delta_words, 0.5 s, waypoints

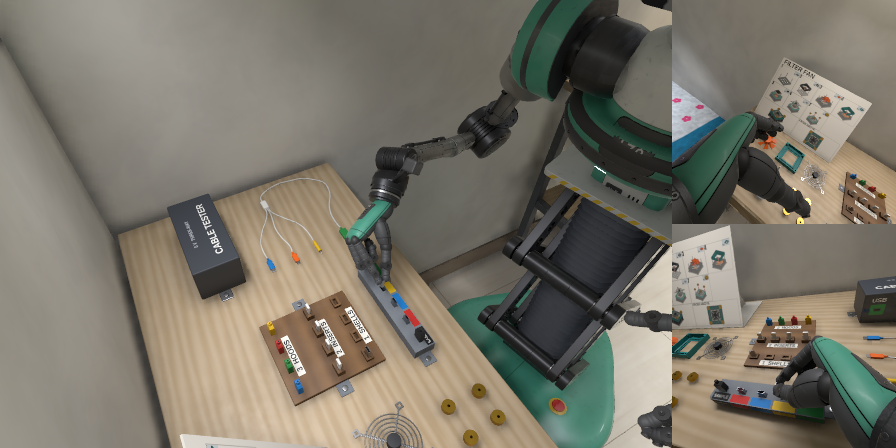R 65 677 509, 29 67 -68, -92 0 -38, 0, tips 15 39 125, 16 54 126, 6 44 67, -10 41 59, -22 40 54. L 307 454 218, -77 60 24, 26 -4 96, 96, tips 15 12 123, 21 -106 124, 4 -106 125, -13 -107 122, -28 -104 102. Base. Camera 737, -2 73 69, 100 2 0

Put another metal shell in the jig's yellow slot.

R right 2 down 2 away 4 tipaway 0t501509497i501491498m500500500r500500500l500500500 L left 1 up 1 tipaway 0 B500500500
